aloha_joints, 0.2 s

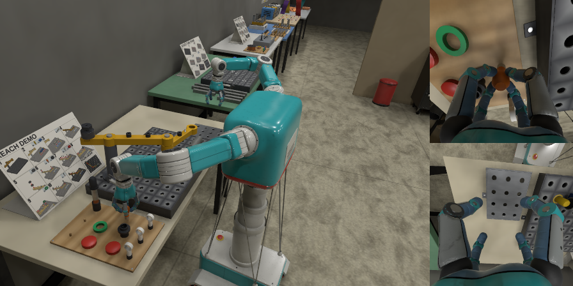R joints 84 83 -65 119 105 -92 -1, 395 -315 179, 0 1 -100, 54 84 1, 80, tips 0 -47 123, 47 0 123, 0 47 123, -47 0 123. L joints 62 100 -81 108 -84 63 -32, 368 515 19, 1 0 -100, 60 -80 1, 22, tips 0 17 123, 18 0 123, 0 -18 123, -17 0 123. Torso joints 379. Base. Camera -276 1207 868, 34 -79 -50, -90 -43 7
[1.080, 1.753, -1.412, 1.892, -1.467, 1.098, -0.556, 0.17, 0.000, 0.017, 0.123, 0.018, 0.000, 0.123, 0.000, -0.018, 0.123, -0.017, 0.000, 0.123, 1.470, 1.442, -1.137, 2.076, 1.835, -1.608, -0.020, 0.64, 0.000, -0.047, 0.123, 0.047, 0.000, 0.123, 0.000, 0.047, 0.123, -0.047, 0.000, 0.123, 0.379, 0.000, 0.000, 0.000]

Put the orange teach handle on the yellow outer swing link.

[1.105, 1.780, -1.386, 1.901, -1.437, 1.148, -0.569, 0.05, 0.000, 0.003, 0.115, -0.002, 0.000, 0.112, 0.000, 0.003, 0.111, 0.003, 0.000, 0.111, 1.470, 1.442, -1.137, 2.075, 1.835, -1.608, -0.021, 0.64, 0.000, -0.047, 0.123, 0.047, 0.000, 0.123, 0.000, 0.047, 0.123, -0.047, 0.000, 0.123, 0.379, 0.000, 0.000, 0.000]
